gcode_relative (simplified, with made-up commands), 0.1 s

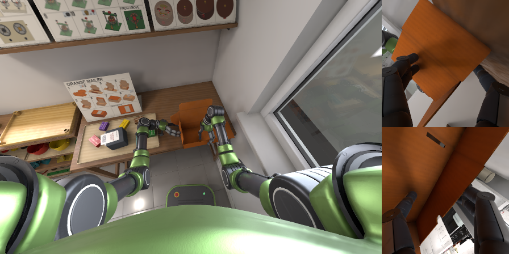R 445 -125 868, -54 -8 -84, -58 -69 44, 67, tips 0 -64 146, 12 19 147, -12 20 147. L 525 63 892, -24 -95 -19, 82 -9 -56, 102, tips 0 62 145, 12 -57 147, -12 -57 147. Base. Head -2 60. Camera 97 -1 1665, 50 -2 -87, -3 -100 0

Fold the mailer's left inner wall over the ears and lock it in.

T1 G91 G1 X0.0 Y0.0 Z0.0 A0.0 B0.0 C0.0 S76.8
T2 G91 G1 X-1.1 Y-4.2 Z-0.3 A2.7 B-0.6 C3.7 S86.1
T2 M100 (thumb) 0.0 -1.1 0.1
T2 M100 (index) 0.0 1.7 0.0
